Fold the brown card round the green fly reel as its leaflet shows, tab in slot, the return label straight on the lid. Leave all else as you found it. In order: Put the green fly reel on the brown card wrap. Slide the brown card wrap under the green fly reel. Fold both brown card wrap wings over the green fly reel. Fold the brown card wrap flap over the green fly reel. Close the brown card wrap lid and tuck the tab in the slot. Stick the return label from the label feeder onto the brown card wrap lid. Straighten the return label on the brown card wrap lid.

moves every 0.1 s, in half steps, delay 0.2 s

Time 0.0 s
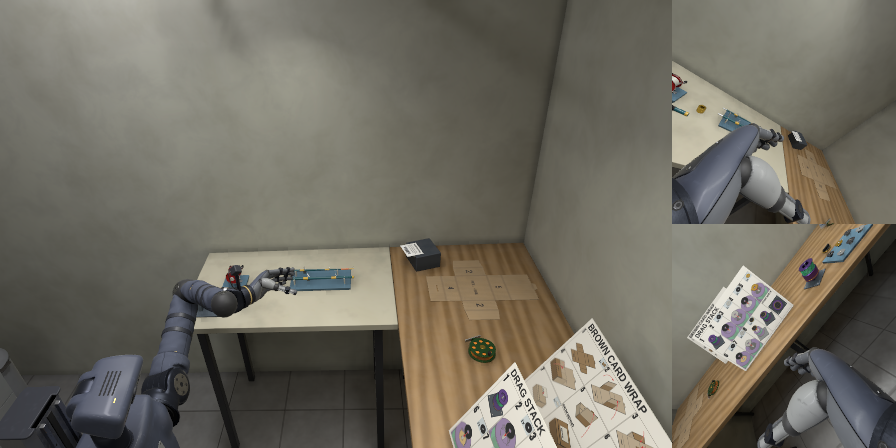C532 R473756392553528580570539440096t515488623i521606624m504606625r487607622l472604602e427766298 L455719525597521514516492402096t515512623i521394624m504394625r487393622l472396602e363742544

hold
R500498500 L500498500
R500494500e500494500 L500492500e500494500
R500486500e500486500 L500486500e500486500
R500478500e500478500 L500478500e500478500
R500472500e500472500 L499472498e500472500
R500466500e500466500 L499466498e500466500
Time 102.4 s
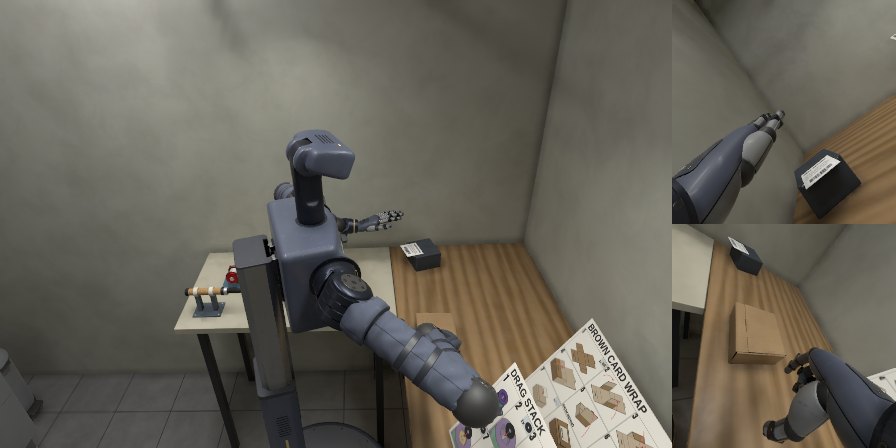C532 R565772492503600504563495577051t515502624i515592625m507544574r490541566l479539559e560697395 L541764652577564498436577502030t556396574i527356597m504346602r482355597l460377585e444697625

hold
hold
hold
Lt510508504i499505505m500503502r500501501
Lt523533520i499511512m501512511r501525518l500508508
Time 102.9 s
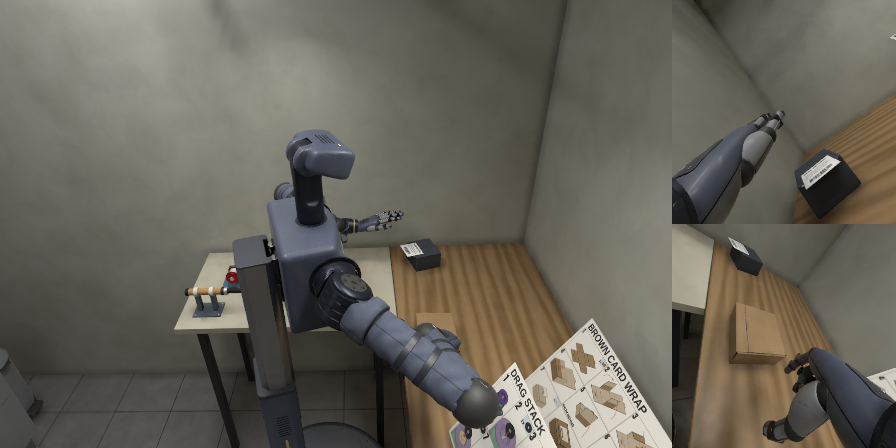C532 R565772492503600504563495577051t515502624i515592625m507544574r490541566l479539559e560697395 L541764652577564498436577502030t556396574i527356597m504346602r482355597l460377585e444697625

Lt514562538i498526521m502529519r504575518l505541520
L500500500t479584544i498527520m502534518r507597481l515575501
Lt441584529m501532511r506571452l517569470
Lt446553511i499514507r503526455l505539460
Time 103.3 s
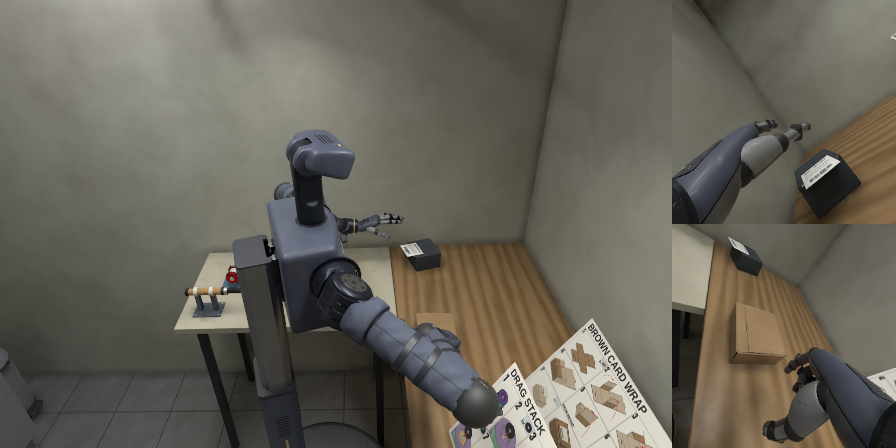C532 R565772492503600504563495577051t515502624i515592625m507544574r490541566l479539559e560697395 L541764652577564498436577502054t577441604i525376615m506369618r485412620l466406603e444697625

Lt469527498
Lt489509497r501500493l504500492
Lm500501500l502499496
Rt516509502i501509498m499500505r500500502 Ll501499496
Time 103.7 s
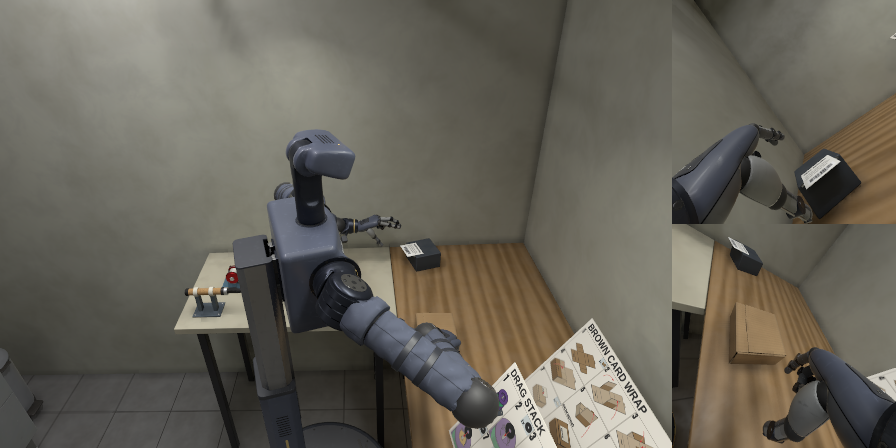C532 R565772492503600504563495577051t515502624i515592625m507544574r490541566l479539559e560697395 L541764652577564498436577502096t518510624i524394624m506393625r490460568l477462564e444697625

Rt545533495i504526492m498508530r500498515l501498505
Rt555559478i507535485m497551550r496523547l497506529
Rt535574459i509537477m498595529r492574547l486542544
Rt498569456i508523482m500592496r493603510l478577522
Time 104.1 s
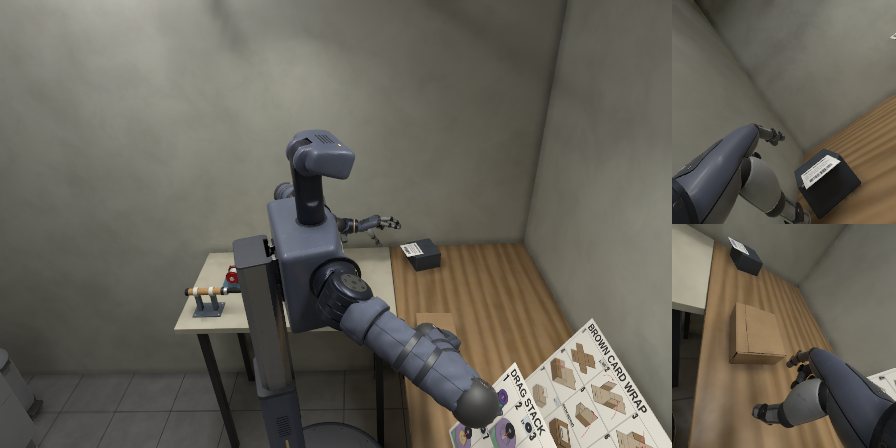C532 R565772492503600504564495577042t549522624i517611620m505547597r490538577l480538563e560697395 L541764652577564498436577502096t515512623i524395624m506394625r491460566l479461560e444697625

R500500500t484543471i505512489l485574494
Rt485520486i502506494m501517487l495538483
Rt492507496m500507494r500508492l501512489
Rt495502500m500505496
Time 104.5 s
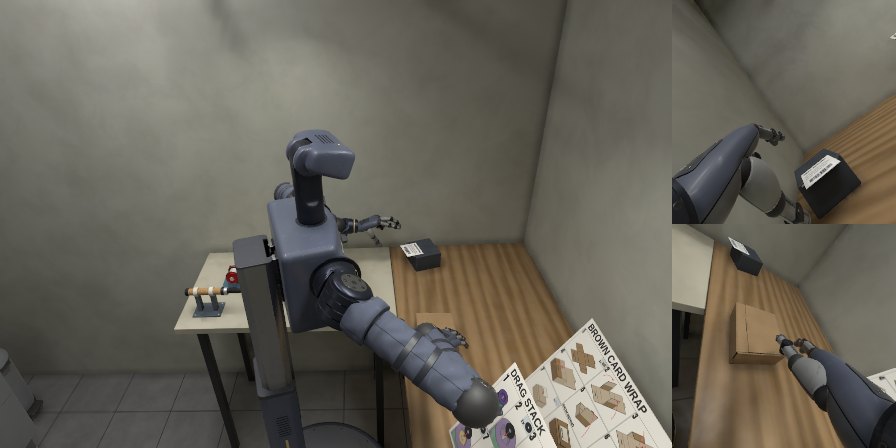C532 R565772492503600504563495577029t563600576i526641599m504647608r483641602l459617592e560697395 L541764652577564498436577502096t515512623i524395624m506394625r491460566l479461560e444697625

Rm500503497l502503497
Rt498500500 Lt500498501m500501500
Lt500485502i500509501m500509500
Rm500501499 L503502501t500483501i500511501m500512500
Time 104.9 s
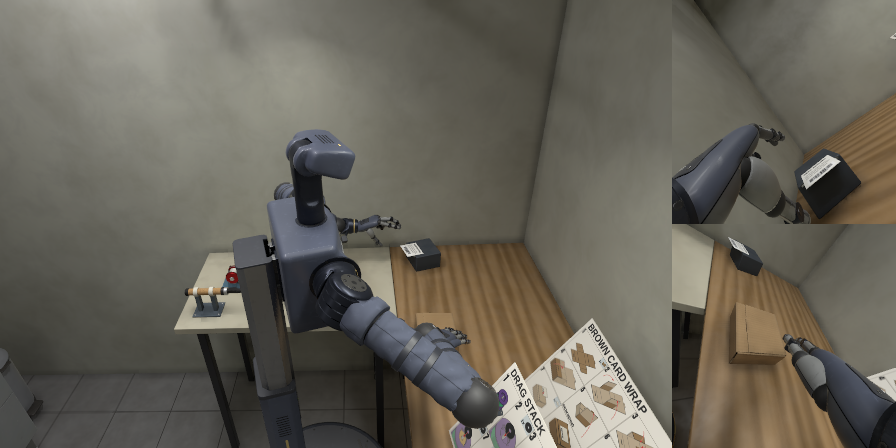C532 R565772492503600504563495577030t556603575i527644597m504653603r482645598l460622586e560697395 L541764652577564498436577502096t515512623i524395624m506394625r491460566l479461560e444697625

L504504500501500502500i500512500m500512500
Rt500501500 L504504500t500490500i500511500m500512500
L504504498t500486500i500511500m500512500
L504504498499500503500t500485500i500512500m500512500
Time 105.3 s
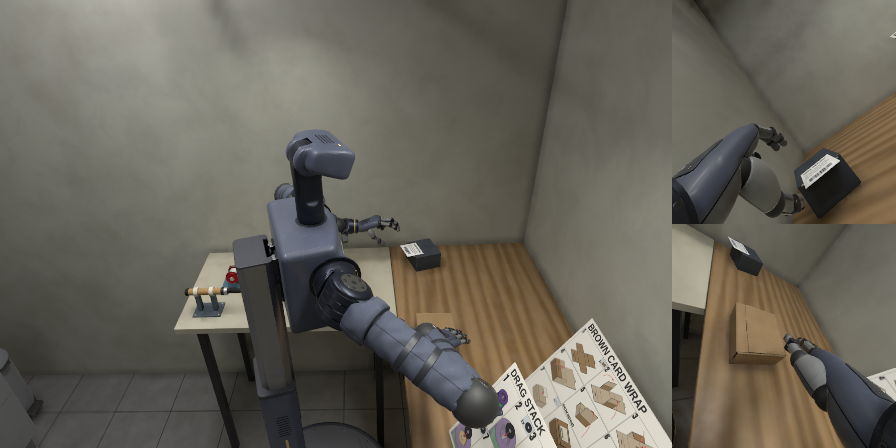C532 R565772492503600504563495577030t555604574i527644597m504654602r482645598l460623585e560697395 L542765652576565498435576502072t515495624i524408625m506407625r491460566l479461560e444697625

L504504500t500488500i500511500m500512500
Rt501499500 L504502500t500492500i500512500m500512500
L503504501501500502500t500499500i500505500m500507500
Rt500500501 L504502500t500498500i500505500m500505500
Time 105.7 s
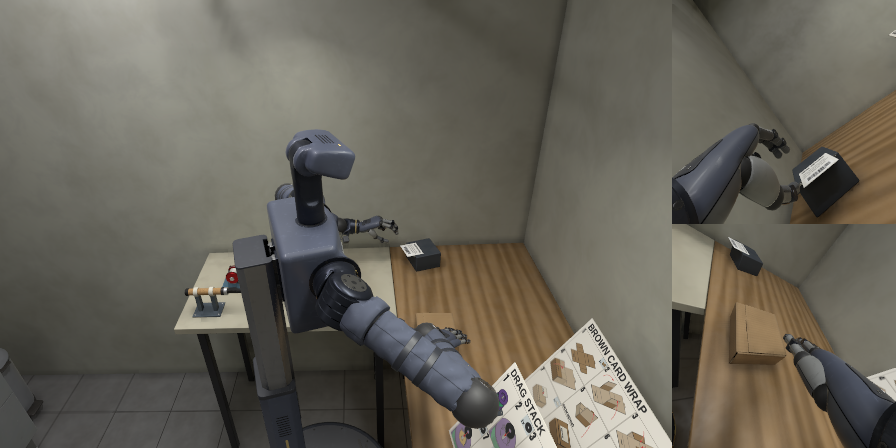C532 R565772492503600504563495577029t555604574i527644597m504654602r482645598l460623585e560697395 L542766652575566498434575502040t515479625i524423626m506423625r491460566l479461560e444698625

L504502500t500496499i500503499m500502499r499500499
L504504498499500503500t501483496i499509498m500507498r500500498l500499498
Lt500494498i499504499m500503499r500500499l500500499
L502500499t501488497i499507499m500507499r500499498l500500498
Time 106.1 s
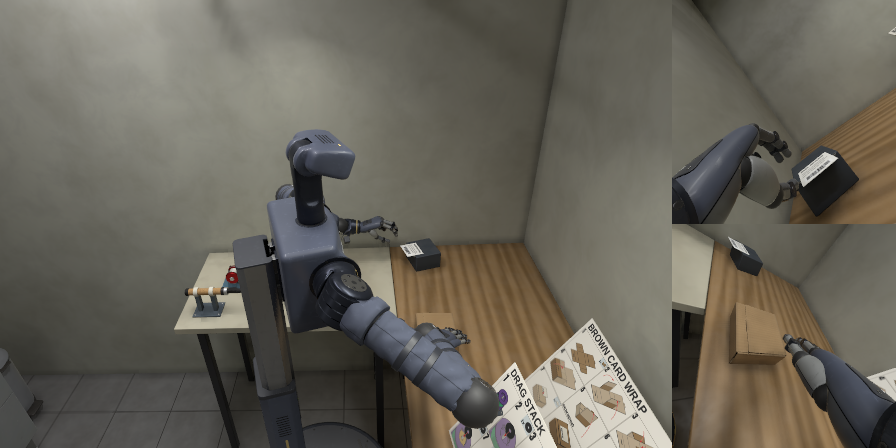C532 R565772492503600504563495577030t556604575i527644597m504654602r482645598l460623585e560697395 L543767652575566498434575502029t515474624i524431625m506430625r490460566l479461559e445699625

Lt499509502i501496501m500497501r500500501l500500501
hold
hold
Lt500504501m500499501
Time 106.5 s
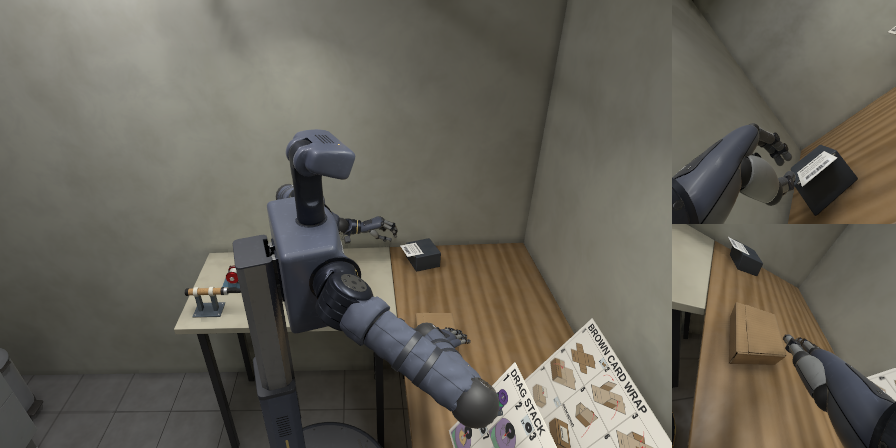C532 R565772492503600504563495577030t555604575i527644597m504654602r482645598l460623585e560697395 L544767652574567498433574502020t515469623i523434625m506433624r490460565l478461558e445699625

hold
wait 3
L497500499
hold
hold
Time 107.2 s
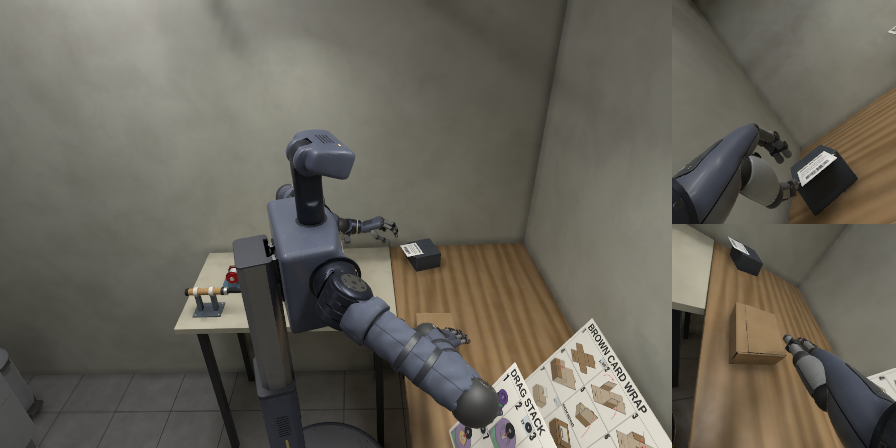C532 R565772492503600504563495577030t555604575i527644597m504654602r482645598l460623585e560697395 L543767652574567498433574502030t515476624i524431625m506431625r490460566l478461559e445699625

L500502500501500497500
L503522501502500490500
L507546501500500482500
L518556500499500480500
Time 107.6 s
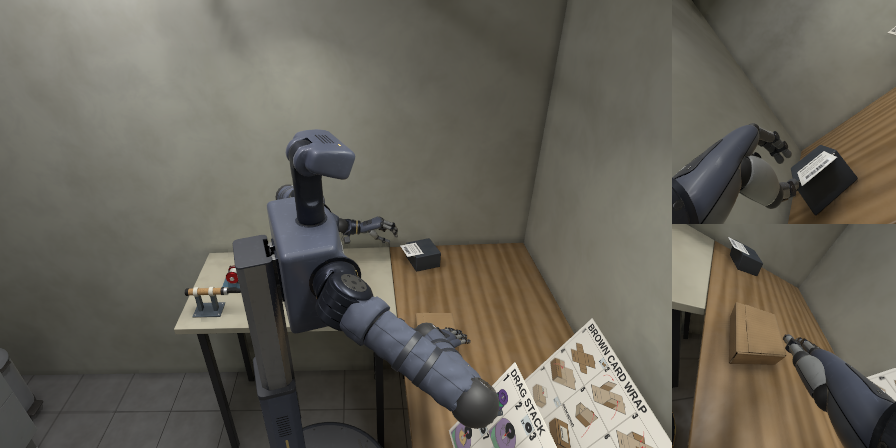C532 R565772492503600504563495577030t555604575i527644597m504654602r482645598l460623585e560697395 L543767652575566498434575502030t515476624i524431625m506431625r490460566l478461559e445699625

L529550499498500483500
L541534497499500489500
L547518496
L539506498
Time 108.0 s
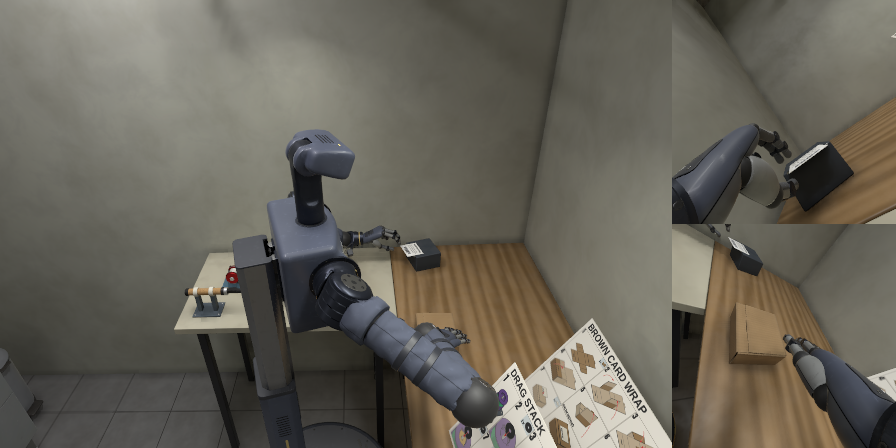C532 R565772492504600504563495577030t555604575i527644597m504654602r482645598l460623585e560697395 L548778652583555497445583501030t515476624i524431625m506431625r490460566l478461559e453716618

L524502499
L512500501
hold
L500500500
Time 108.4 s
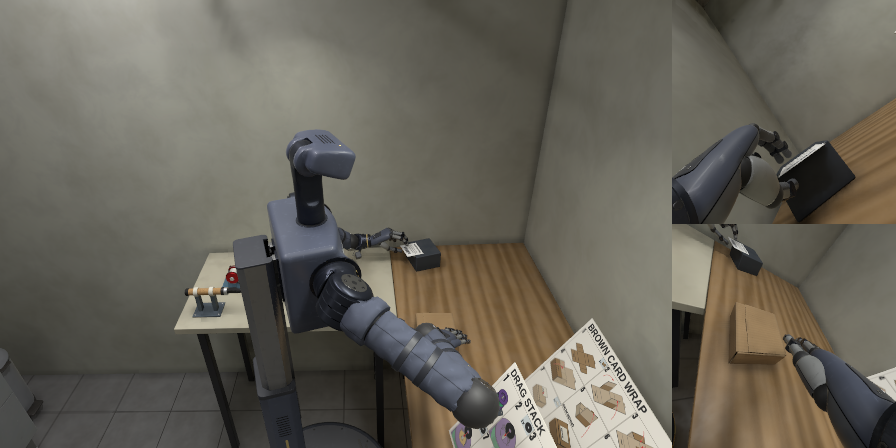C532 R565772492503600504564495577030t555604575i527644597m504654602r482645598l460623585e560697395 L555779651584555497445584502030t515476624i524431625m506431625r490460566l478461559e461721616

hold
Lt500495500i500503500m500505500
Lt500494500i500504500
Lt500494500i500504500m500506500
Lt500495500i500504500m500506500
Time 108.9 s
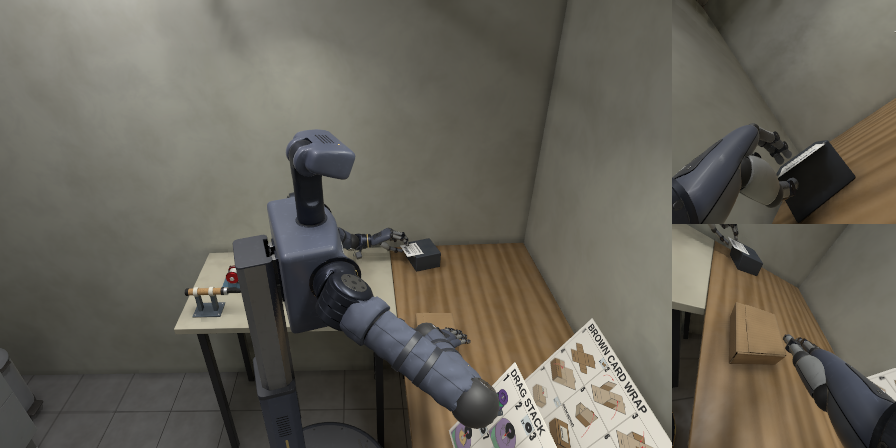C532 R565772492503600504563495577030t555604575i527644597m504654602r482645598l460623585e560697395 L556779651584555497445584501025t515473624i524432625m506434626r490460566l478461559e461721616

Lt500496500i500504500m500506500
L500500500t500496500i500504500m500506500
Lt500496500i500504500m500506500
Lt500495500i500505500m500506500
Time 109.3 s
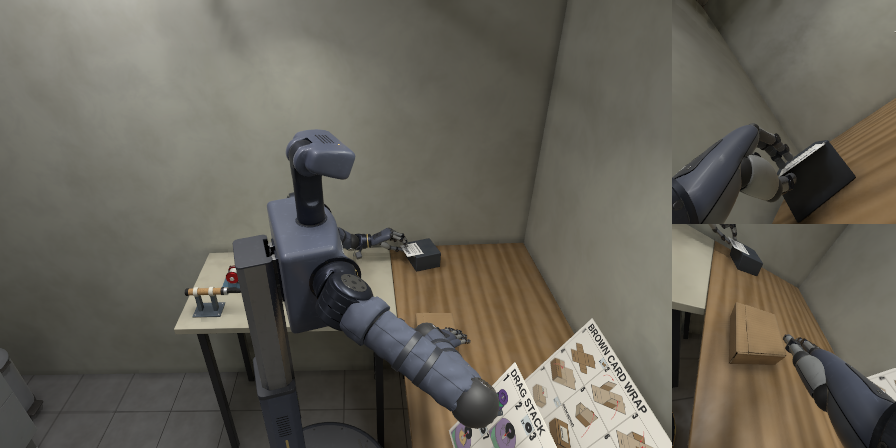C532 R565772492503600504563495577030t555604575i527644597m504654602r482645598l460623585e560697395 L556779651584555498445584501012t515467625i524438625m506441626r490460566l478461559e461721616

Lt500495500i500505500m500506499
Lt500495500i500505500m500501499
Li500505500
Lt500501500i500505500
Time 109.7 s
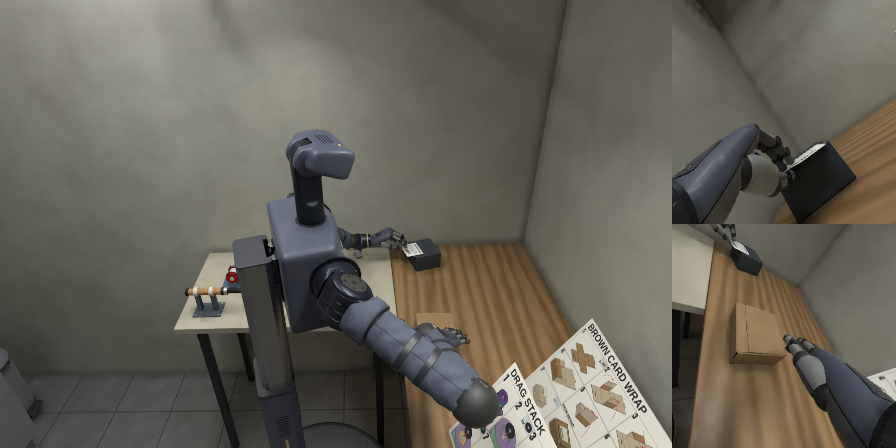C532 R565772492503600504563495577030t555604575i527644597m504654602r482645598l460623585e560697395 L556779651584555498445584502002t515462625i524443625m506446626r490460566l478461559e461721616

Lt501486494i498506497m499509496r500500499l501500499
Lt503471487i496511494m499515493r500500497l501500497
L500502500500500500500t505463480i495517491m498519490
Lt505467482i496519491m497519489r500500497l501500497
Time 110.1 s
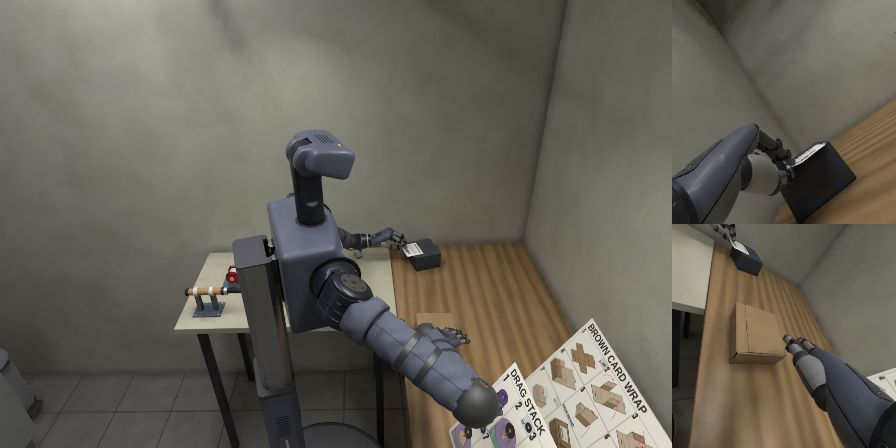C532 R565772492503600504563495577030t555604575i527644597m504654602r482645598l460623585e560697395 L556779651584555497445584501000t515458624i524445626m506446625r490460565l479461559e461721616

L499506498500500500500t504470483i498520491r500500497
Li500520491r500500497l500500498
Lr500500497l500500498
L498504496t503470483i497519491r500500497l500500498
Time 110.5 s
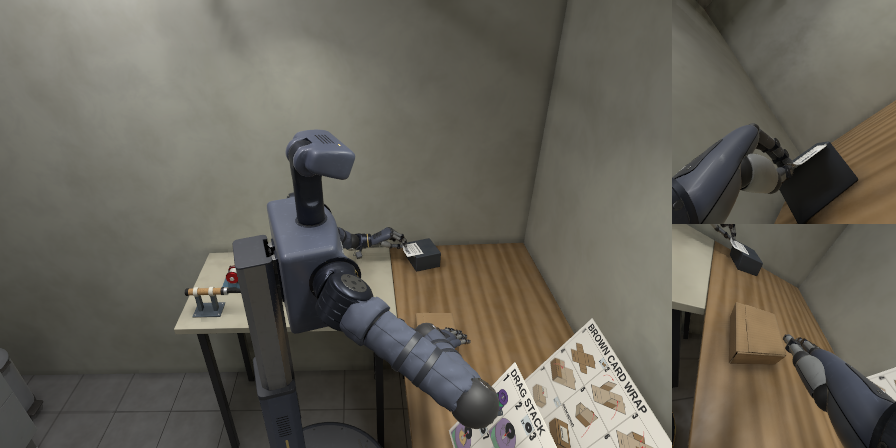C532 R565772492503600504563494577030t555604575i527644597m504654602r482645598l460623585e560697395 L556779651584554498446584501000t516455623i522445625m507447625r491460561l479461555e462722616

L501498497
L501492497r499499498l500499498
L504486498
L507484501
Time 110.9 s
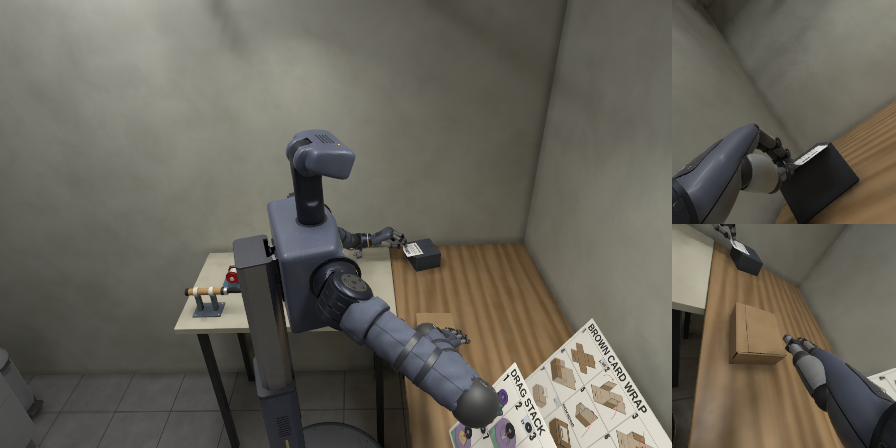C532 R565772492503600504563495577030t555604575i527644597m504654602r482645598l460623585e560697395 L556778652584554498446584501000t516456623i523445625m507447625r491460558l479460553e461721616

L510482502t502470483r500498499l500499499
L510480502
L511476503
L512476505
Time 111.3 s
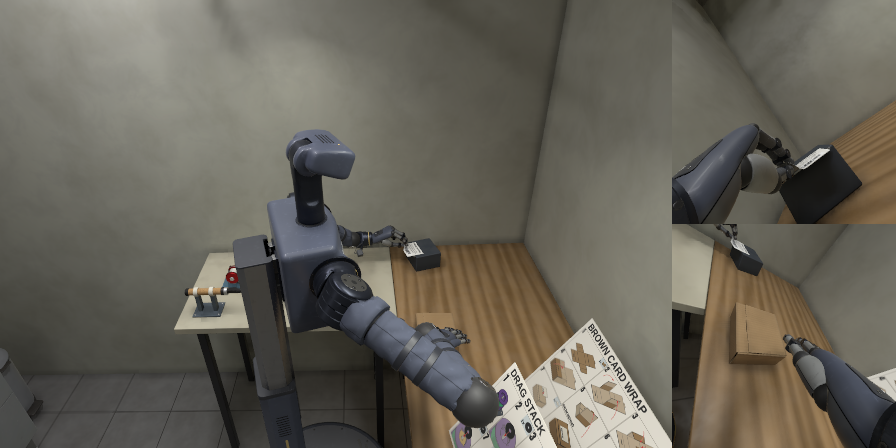C532 R565772492503600504563495577030t555604575i527644597m504654602r482645598l460623585e560697395 L557777652583555498445583501000t516456623i523446625m507448625r490459556l478459551e460720617

L512474505
L510474502
L510478502
L508480503
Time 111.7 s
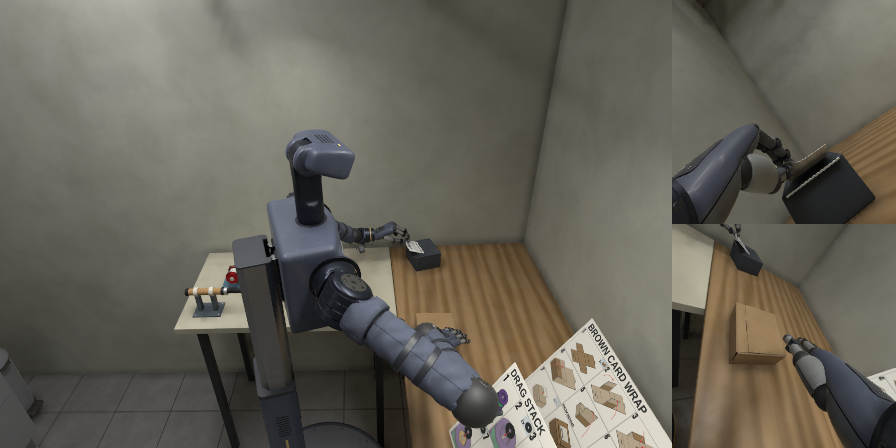C532 R565772492504600504563495577030t555604575i527644597m504654602r482645598l460623585e560697395 L559772652584554498446584502000t516456623i523446625m507448625r490458556l478459551e460718618

L508478503
L504472500
L498464501
L493458499
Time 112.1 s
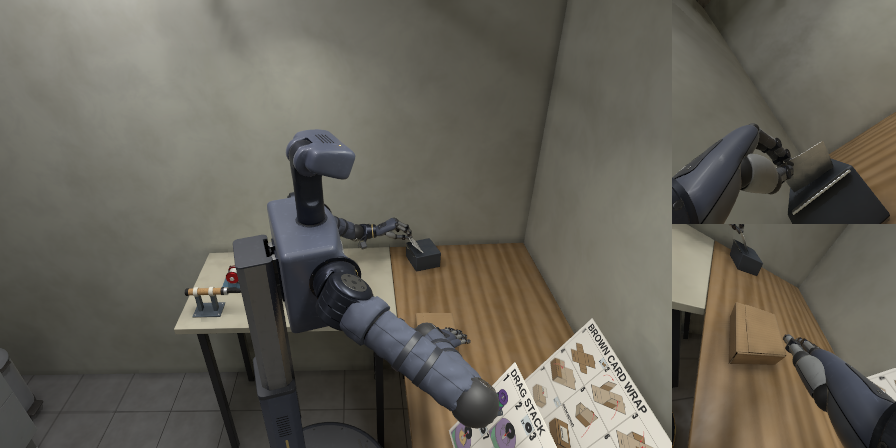C532 R565772492503600504564495577030t555604575i527644597m504654602r482645598l460623585e560697395 L561767653584554498446584501000t516456623i523446625m507448625r490458556l478459551e458715620

L495472498
Lt501470483i497517491r500499499
hold
hold
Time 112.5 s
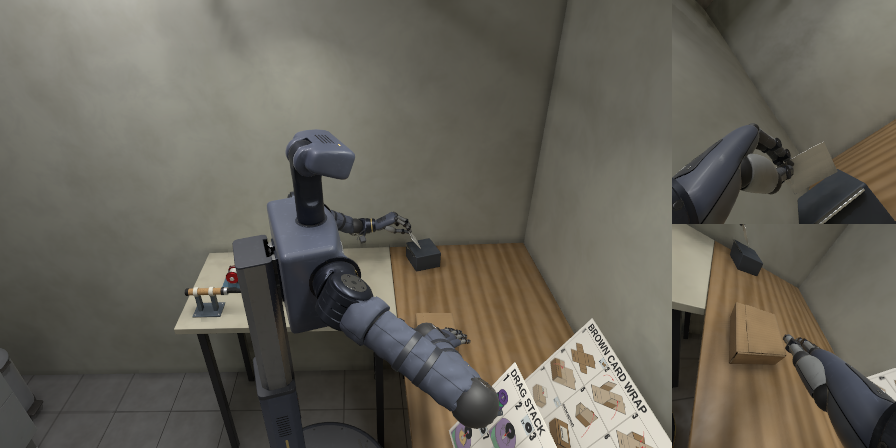C532 R564772492503600504563495577030t555604575i527644597m504654602r482645598l460623585e560697395 L560760652584554498446584501000t516456623i523446625m507448625r490458556l478459551e454710622

R487524496504490498500 L487496466500502500500t501471484i498519491
R472548489504480495500 L476490431500506500500
R463560485504478495500 L485490409500508500500i497518492
R467554488507480496500 L504492402500508500500i494512494m497519487e476492497
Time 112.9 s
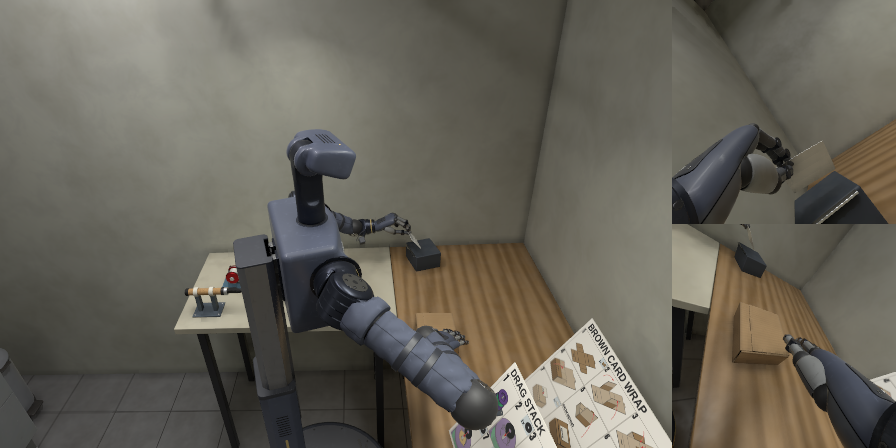C532 R563776492504600506560493580030t555604575i527644597m504654602r482645598l460623585e559698395 L559760648584555497445584502000t516456623i525446625m507447626r490457556l478459551e452709622

R480536492504486498500 L516496400500508500500
L519498401500508500500i497516492m498519488
L519498401500510500500
L517496401499510498500
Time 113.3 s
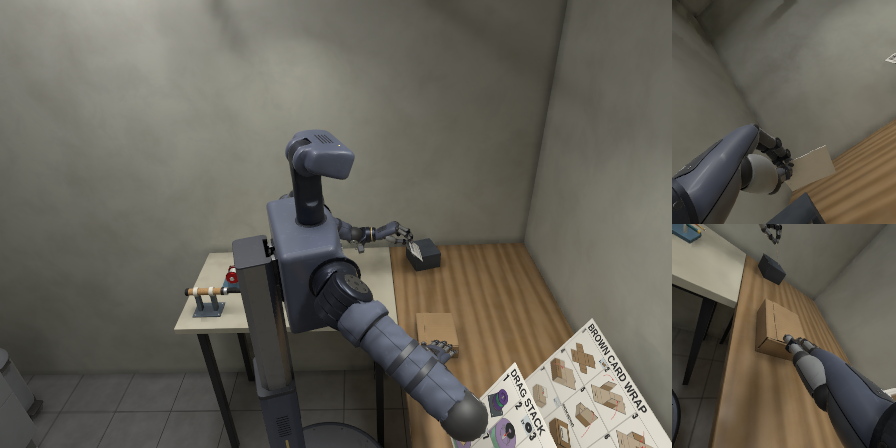C532 R557785489505599509549490587030t555604575i527644597m504654602r482645598l460623585e554703393 L560759627583555492446584505000t514456623i523446625m506447625r490457556l478459551e445707621

L516496400499510498500i498518491m499518489
L516496400500508500500
L519496401500508500500i497516492
L519496401500510500500i494510495m498520487
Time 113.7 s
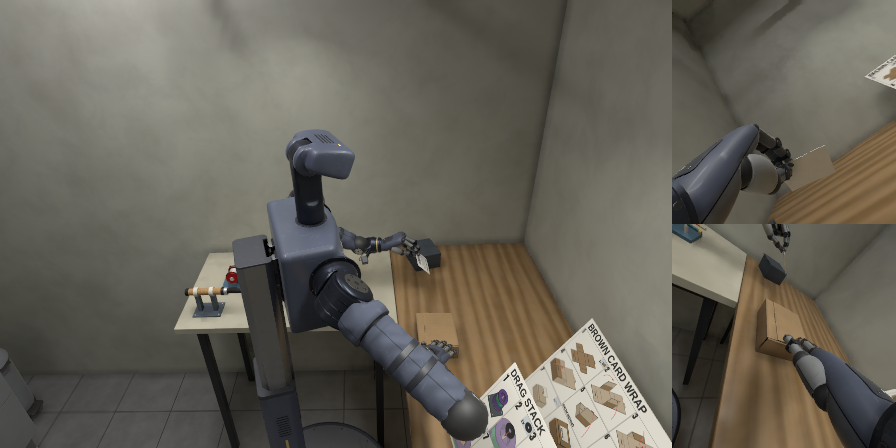C532 R557785490505599509549490587030t555604575i527644597m504654602r482645598l460623585e554703393 L563758605583554487446584509000t515456623i525447624m506447626r490457556l478459551e443713617

L517496401500510500500
L516496400500510500500t503470484i495512494
L516496400500510500500i496515493
L517496401500508500500
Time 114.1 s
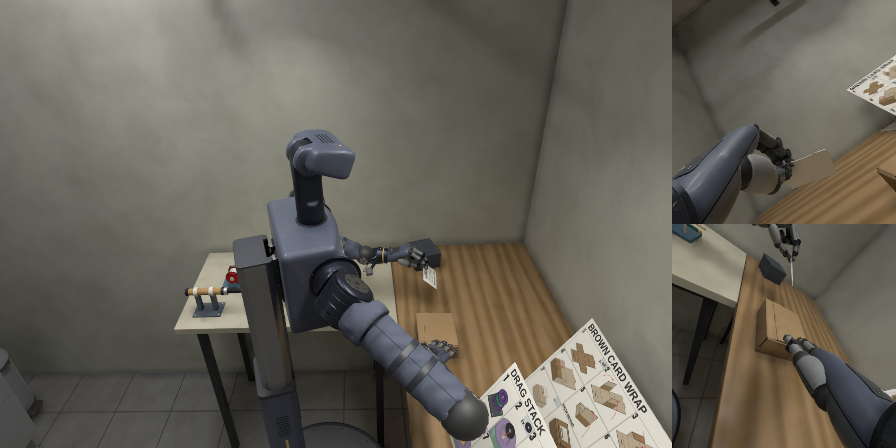C532 R558785490505599509549490587030t555604575i527644597m504654602r482645598l460623585e554703393 L567758584582555482447584512000t514456623i524446625m506447626r490457556l478459551e444721611

L517498401500508500500
L516496400498510501500
L516496400500510500500
L517500401500508500500
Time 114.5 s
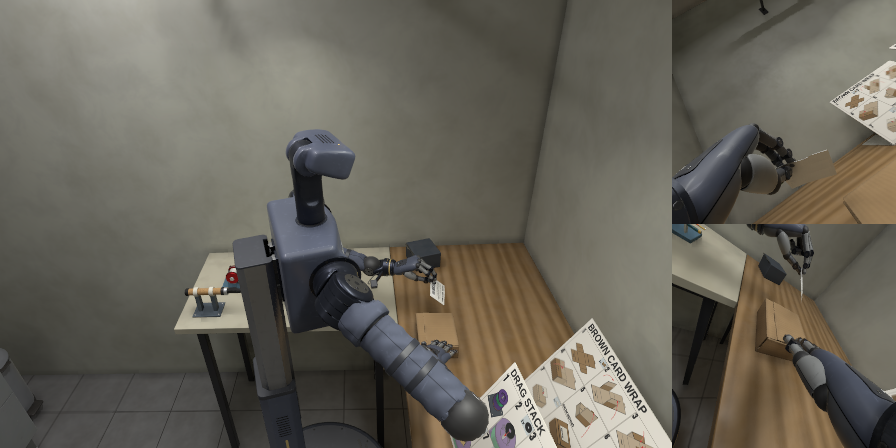C532 R557785490505599509549490587030t555604575i527644597m504654602r482645598l460623585e554703393 L571757562580555477448584516000t514456623i526447624m506447626r490457556l478459551e446731602

L516510409499508498500t504470484i495514494
L514522421500508500500
L508518453
hold
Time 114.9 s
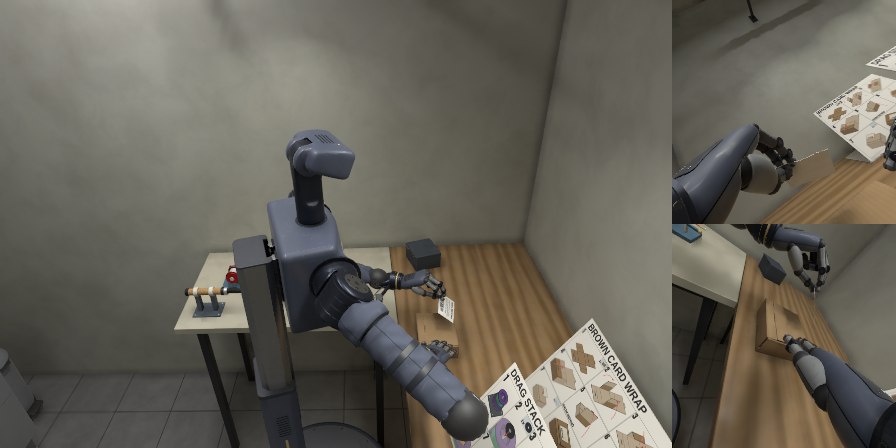C532 R557785489505599509549490587030t555604575i527644597m504654602r482645598l460623585e554703393 L574758541579554472449584519000t514456623i527448625m506447626r490457556l478459551e451740591

hold
hold
hold
Lt505470484i493513493
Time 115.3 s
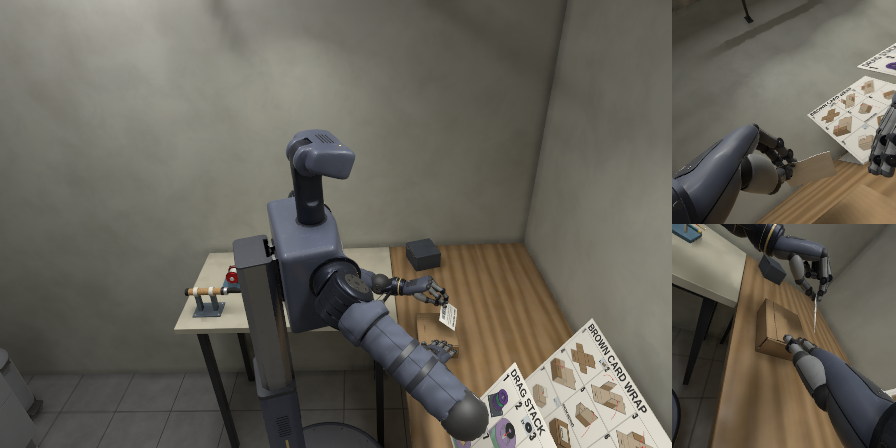C532 R557785490505599509549490587030t555604575i527644597m504654602r482645598l460623585e554703393 L575760538579555471449584520000t514457623i527448624m506447626r490457556l478459551e453743587

hold
hold
L499516498499486498500i495516492
L498532496499472498500
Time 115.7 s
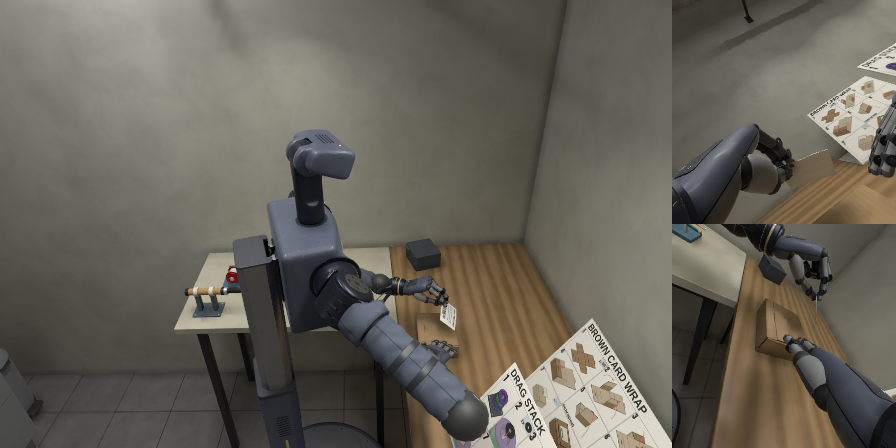C532 R558785490505599509549490587030t555604575i527644597m504654602r482645598l460623585e554703393 L575760538578555471449584520000t514456623i524447625m506447626r490457556l478459551e453742588

L488540499500478500500
R499500498 L480538506i492512494
L480540513
L481540512t506470484i493514493
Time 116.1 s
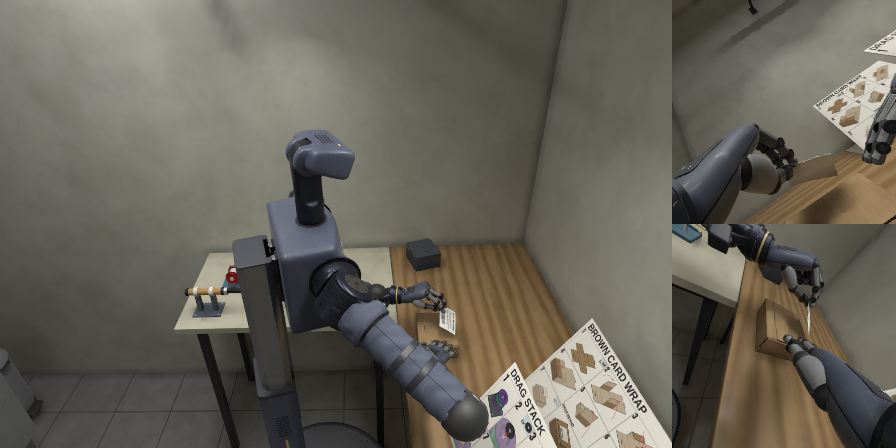C532 R557785489505599509549489586030t555604575i527644597m504654602r482645598l460623585e554703393 L574766538582554481447584513000t515457623i528449624m506447626r490457556l478459551e448746574

L484536508i496516492e498496514
L486534503i498518491e502498513
L492530502t505470484i502519490m499517489e504500507
L496524500e504500503
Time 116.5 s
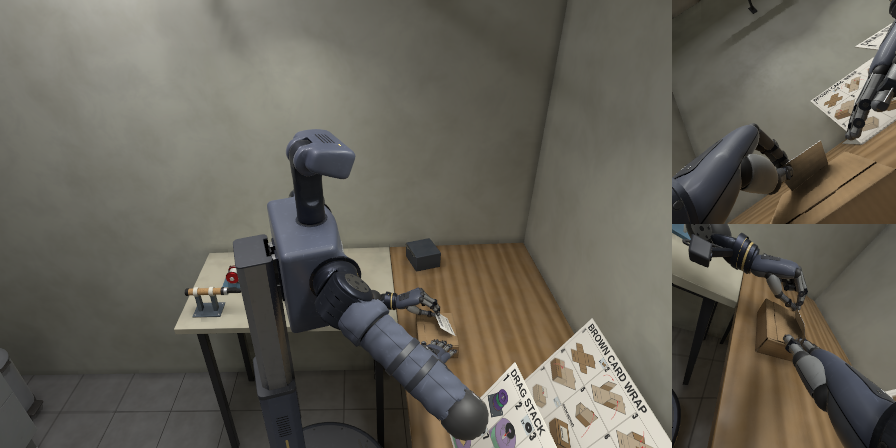C532 R557785490505599509549490587030t555604575i527644597m504654602r482645598l460623585e554703393 L570774540582554481447584512000t515457623i517446624m505450624r490457556l478459551e446745577

L496514502e503500501
hold
Lt501470484i498518491m499516490
L500500500
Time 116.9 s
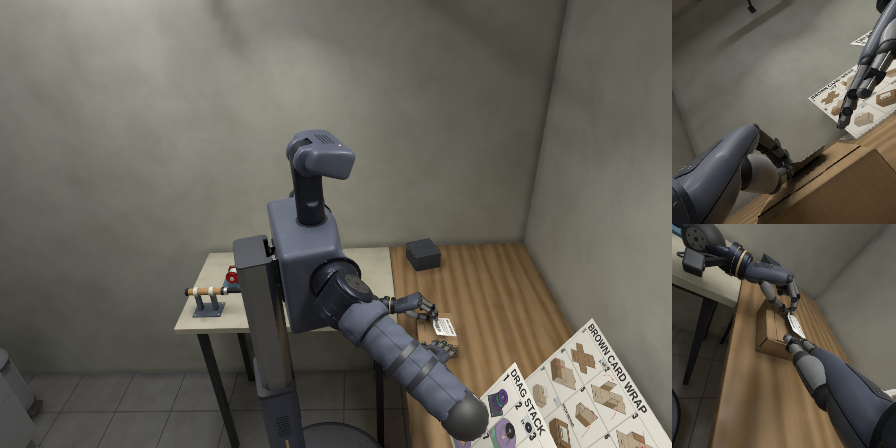C532 R558785490505599509549490587030t555604575i527644597m504654602r482645598l460623585e554703393 L569779540582554481447584512000t517457624i521446624m506450624r490457556l478459551e447745578

hold
Lt499469483i495515493
hold
Li493513494
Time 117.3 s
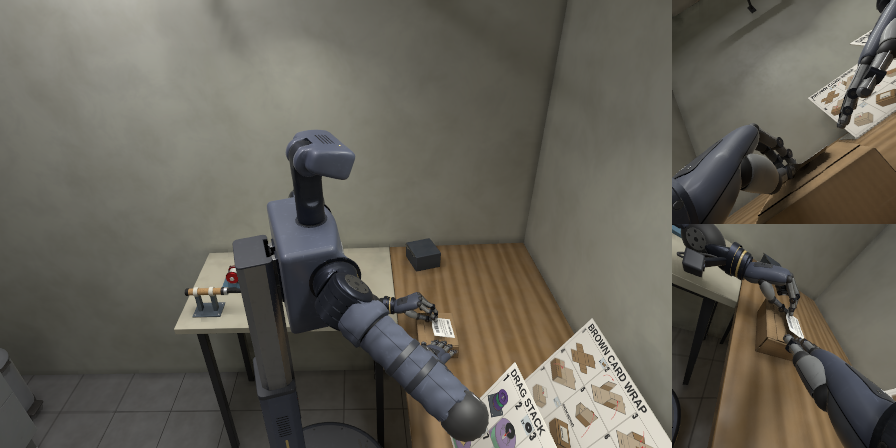C532 R557785490505599509549490587030t555604575i527644597m504654602r482645598l460623585e554703393 L569779540582554481447584512000t518458624i526448624m505449625r490457556l478459551e447745578

R501500506502500499500
R503506537507502496500e506524524 L496500502500504500500
R506512569514502493500e509544545 L494500505500508500500i497518491m499515490
R507518584514500493500 L496502506500508500500
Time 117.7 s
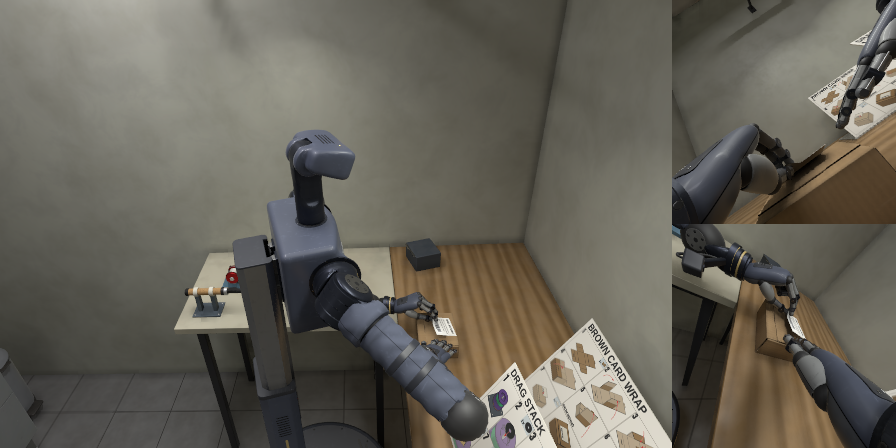C532 R558785491506599510549488586030t555604575i527644597m504654602r482645598l460623585e554703393 L569779540582554481447584513000t516457624i522446625m505450624r490457556l478459551e447745578

R508522581513500491500 L499504503
R505530558512500492500
R503536528512500494500 L499502498
R501534506509500495500
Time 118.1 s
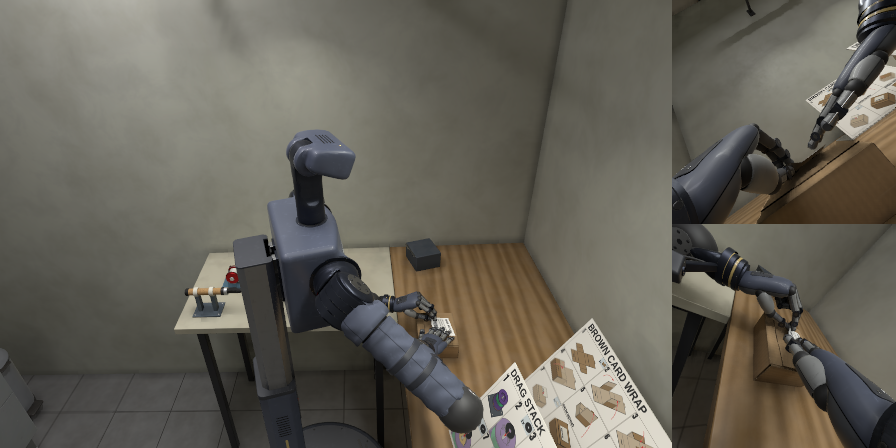C532 R559789508512597520549477584030t555604575i527644597m504654602r482645598l460623585e556714404 L568779541581554477448584515000t517457624i522446625m507450624r490457556l478459551e448744582

R500530500
R500526500 Lt499469483m498514491
R500528500
R499524498e503504510 L500502500
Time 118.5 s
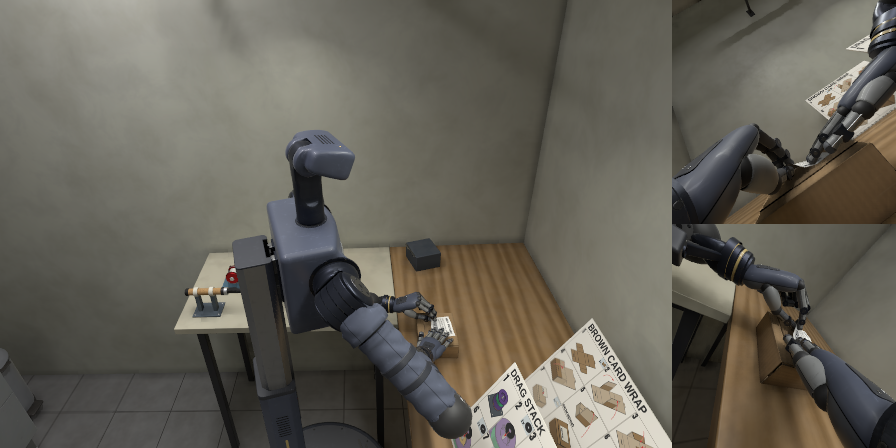C532 R560795511515596525548471583032t555604575i526645595m504656599r482646596l460623585e551721406 L568779541581554478448584515000t516457624i522446625m507450624r490457556l478459551e448744583

Rm501495506r500497504
Ri501496505m501494507r500496505
R499516498i501495506
Rm501494508 Lt498476489i498514494m499510494
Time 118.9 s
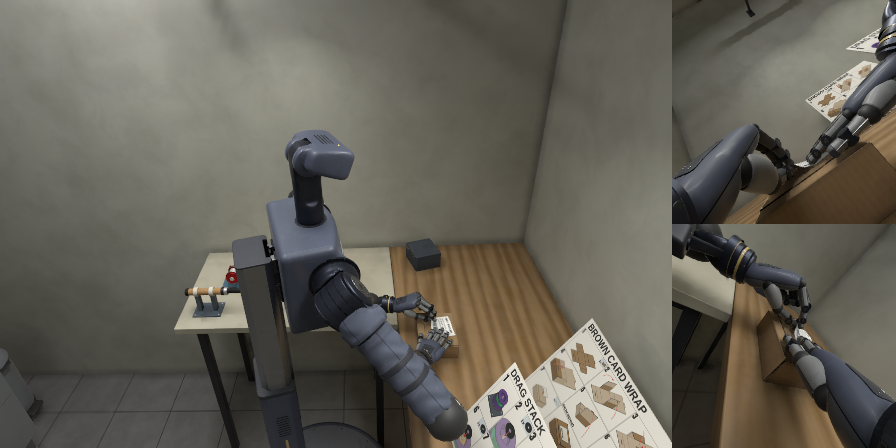C532 R560797511516595528547468582033t555604575i526647592m504658597r482648594l460623585e549723406 L568779541581554478448584515000t516457624i522446625m506450624r490457556l478459551e449744582

Ri501494507m501493508r500495506 L502498499t499492497i500505498m500504498
Ri501493508m501492509r500494507 L503496501t500501500i500499500m500499500
Ri501493508m501491510 L503494501t500502500i500498500m501498500
Ri501493508r500494507 L501494502t500503500i500497500m500497500
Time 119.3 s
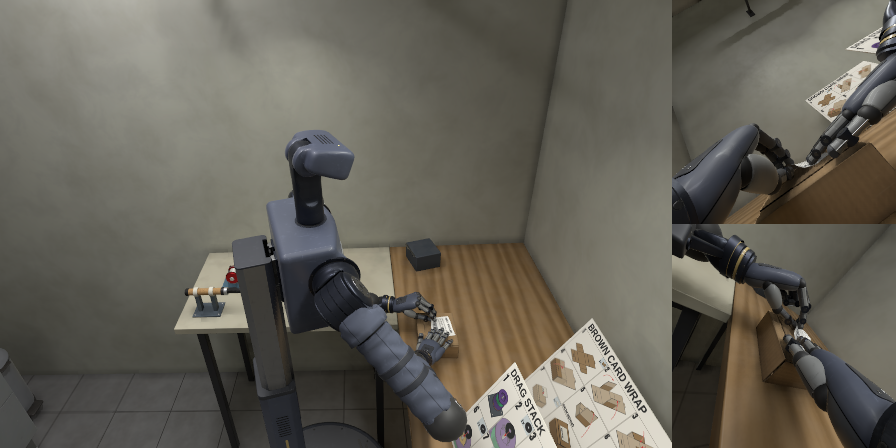C532 R560797511517594528547467582033t555604575i526646593m504657598r482647595l460623585e549723406 L568779541581554478448584515000t516458624i523446625m506450624r490457556l478459551e448744582

Ri501492508m501491510r500493507 L499494503t500503500i500495500m500496500
Ri501492509m501491510 L500492504t499509500i500491501m500489501r500502504l500500503
Rm501490510r500493507 L499494507t498510500i501494501m500490501r500501503l500501503
Rm501490510 L498494510t498509499i501496500r500502506l501502506
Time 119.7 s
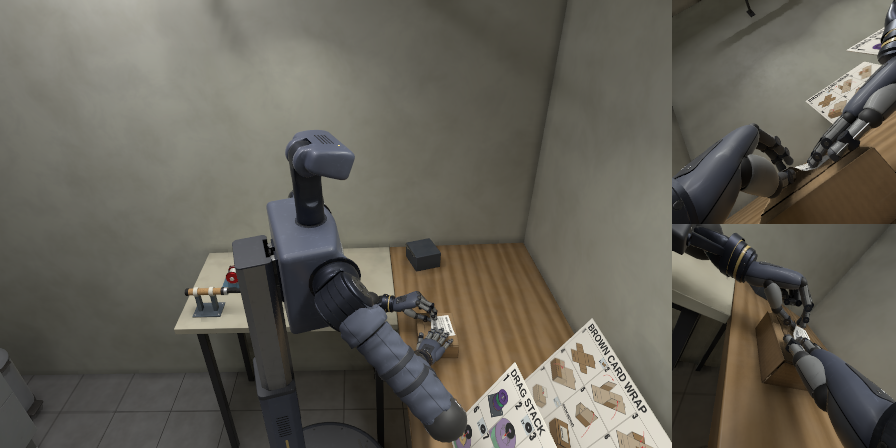C532 R560796511517594529547467582031t555604575i526645595m504655599r482646596l460623585e549723405 L568778541581554477448584515005t517464625i522442625m506446624r490457556l478459551e448744582

Ri501492508m501490510r500493507 L495496512t497506499m500497500r500501504l500501504
Ri501492508 L492496515l500500503
Ri500492508m499490511r500493508 L489498519t496501499r500500502l500500502
Rr499493508 L489498522r500500502
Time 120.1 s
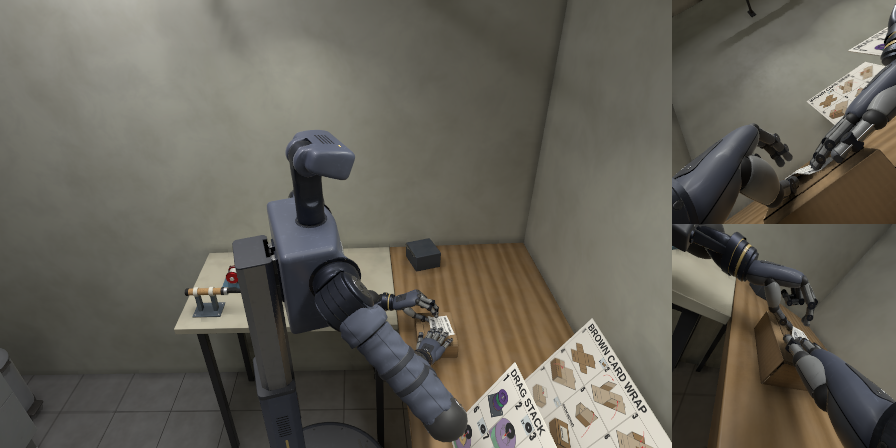C532 R560796511517594529546466582030t555604575i528644596m506654600r483645597l460623585e549723406 L567777542581554477448584515022t517474624i523436625m506436625r490460562l478460557e448743583

L488498524t494499499r500500502
Ri498493508m497489511r498494507 L487500527t493498500r500500502l501500501
Ri497493508m496489511r497494507 L483500533t492498500r500500502
Ri496493508m495489511r497494506 L482500539t491498500
